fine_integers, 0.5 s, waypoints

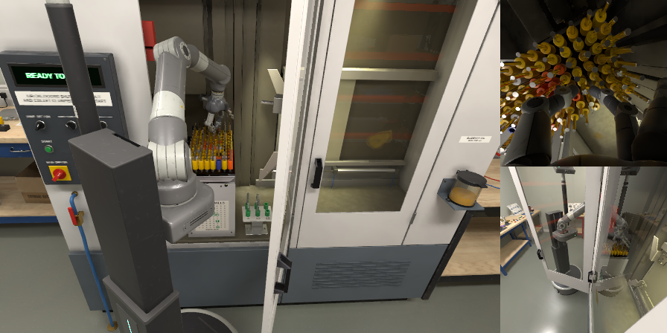R 643 387 1110, 3 18 -98, 98 19 7, 18, tips 0 -22 176, 30 124 157, 0 19 178, -30 124 157. Base. Camera -384 -620 1717, 69 52 -51, 61 -79 3
64275,38702,111042,-19318,-23486,-2452,1768,0,-2159,17565,3034,12446,15711,0,1939,17823,-3034,12438,15675,0,0,0

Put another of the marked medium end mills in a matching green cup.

64269,38697,111054,-19319,-23484,-2451,0,0,-1516,17566,3034,12363,15756,0,1197,17829,-3034,12442,15670,16,0,-7
